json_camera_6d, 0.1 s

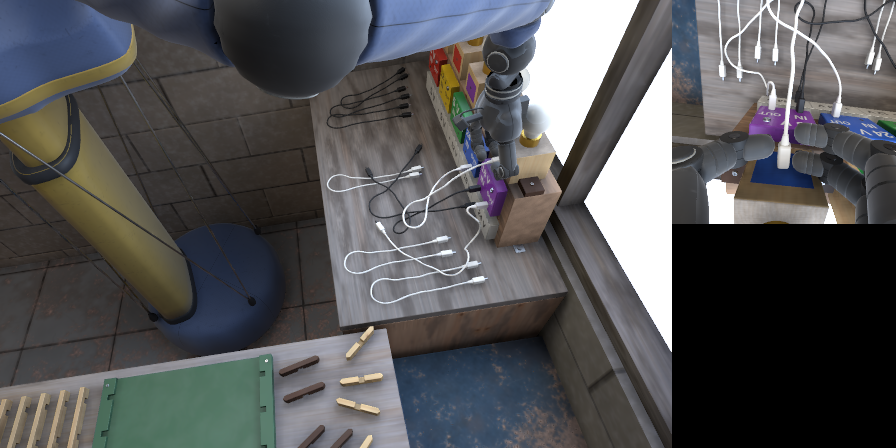R 317 -124 900, 19 56 81, -18 -79 59, 17, tips 0 -21 159, 15 19 160, -15 19 160. Camera 1683, -10 -58 -81
{"arm": {"position": [0.317, -0.124, 0.900], "rotation": [-0.966, 0.256, 0.045, -0.181, -0.788, 0.588], "gripper": 0.017, "thumb": [0.000, -0.021, 0.159], "index": [0.015, 0.019, 0.160], "middle": [-0.015, 0.019, 0.160]}}

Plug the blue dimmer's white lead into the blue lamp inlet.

{"arm": {"position": [0.317, -0.124, 0.901], "rotation": [-0.966, 0.256, 0.046, -0.181, -0.788, 0.588], "gripper": 0.022, "thumb": [0.000, -0.024, 0.159], "index": [0.015, 0.021, 0.160], "middle": [-0.015, 0.022, 0.160]}}
